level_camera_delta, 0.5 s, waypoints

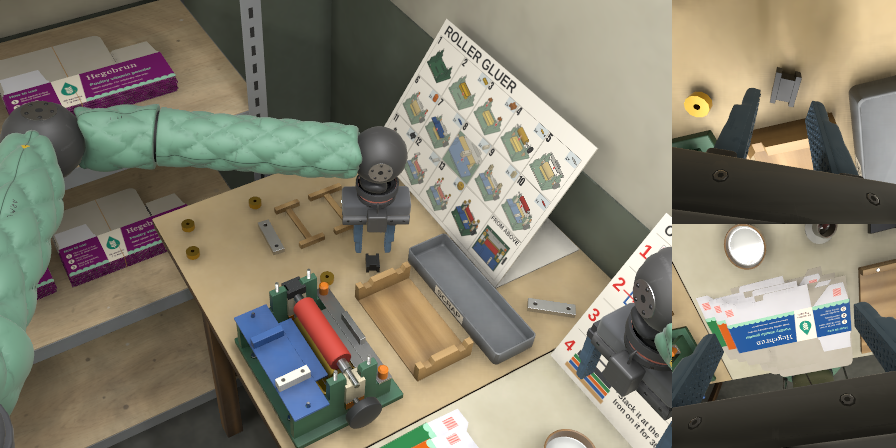R 334 799 475, 0 100 0, 49 0 -87, 110. L 78 1045 941, 0 100 0, 100 0 2, 40. Base. Camera 1103, 1 73 69, 100 -1 0

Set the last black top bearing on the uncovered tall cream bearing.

R501501501 L502537500500499500500
